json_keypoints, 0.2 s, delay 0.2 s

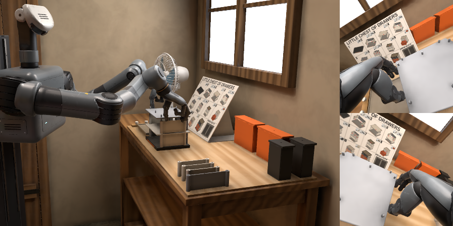R 559 261 905, -8 18 -98, 96 27 -3, 50, tips 17 13 124, 27 80 124, 6 80 125, -13 40 67. L 473 465 908, 5 -16 -98, -87 -49 3, 50, tips 17 -13 123, 27 -80 125, 6 -80 124, -13 -40 67. Base. Camera 656 -1287 1262, -7 97 -21, 100 8 1
{"right": {"points": [568.8, 239.4, 1023.0, 525.3, 251.1, 906.3, 593.0, 269.9, 904.2], "thumb": [16.9, 13.3, 123.7], "index": [26.6, 79.9, 124.1], "middle": [5.6, 80.4, 125.1], "ring": [-13.1, 40.3, 66.9]}, "left": {"points": [466.9, 485.0, 1026.6, 443.0, 448.2, 909.5, 503.9, 482.6, 907.2], "thumb": [17.0, -13.2, 123.5], "index": [26.5, -79.7, 124.8], "middle": [5.6, -79.6, 124.1], "ring": [-13.1, -40.3, 66.7]}, "base": [0.0, 0.0, 0.000]}

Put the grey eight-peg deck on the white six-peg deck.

{"right": {"points": [565.8, 243.3, 1013.8, 521.5, 255.2, 897.3, 590.1, 274.9, 895.1], "thumb": [20.9, 12.8, 124.0], "index": [26.6, 80.4, 123.9], "middle": [5.6, 80.2, 124.3], "ring": [-13.1, 40.0, 67.3]}, "left": {"points": [468.0, 481.9, 1017.1, 444.8, 445.0, 900.1, 505.0, 478.4, 897.9], "thumb": [19.2, -13.2, 123.5], "index": [26.5, -78.8, 123.8], "middle": [5.6, -80.0, 124.6], "ring": [-13.2, -40.2, 66.7]}}
